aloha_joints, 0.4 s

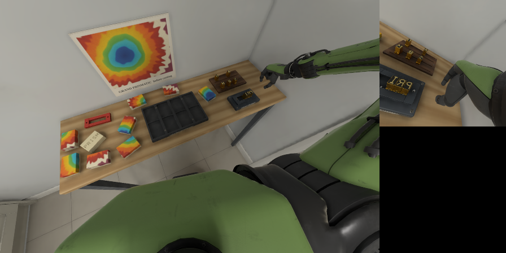R joints -47 119 87 6 116, 533 -488 69, 8 0 -100, 100 6 8, 18, tips 15 24 124, 15 70 125, 7 44 74, -10 40 66. Torso joints 677. Base. Head -11 63. Camera 111 -13 552, 45 -9 -89, -19 -98 0
[-0.827, 2.068, 1.513, 0.101, 2.023, 0.19, 0.015, 0.024, 0.124, 0.015, 0.070, 0.125, 0.007, 0.044, 0.074, -0.010, 0.040, 0.066, 0.677, 0.000, 0.000, 0.000, -0.190, 1.095]

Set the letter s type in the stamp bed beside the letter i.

[-0.825, 2.067, 1.516, 0.099, 2.022, 0.18, 0.015, 0.024, 0.124, 0.015, 0.070, 0.125, 0.006, 0.043, 0.074, -0.010, 0.041, 0.065, 0.677, 0.000, 0.000, 0.152, -0.190, 1.095]
